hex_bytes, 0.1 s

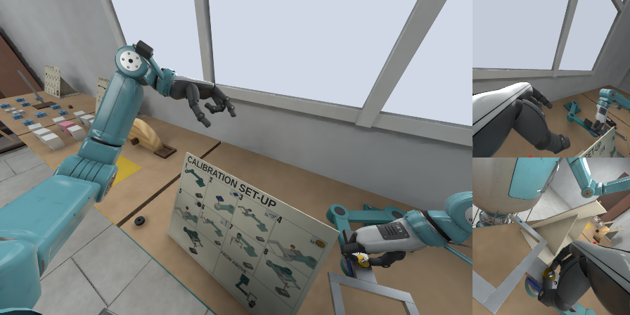R 298 430 139, 2 100 -7, -97 4 24, 11, tips 18 28 107, 18 64 108, 7 44 65. L -41 167 369, 56 58 -60, -73 0 -68, 43, tips 15 -7 124, 15 -87 126, 6 -43 74. Base. Head 17 39. Camera 552, 0 63 78, 100 0 0

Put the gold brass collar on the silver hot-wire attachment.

800800800800800800FFF8008008008008008008008008008008008008008008008E4800800800800800800800800800800800800800800
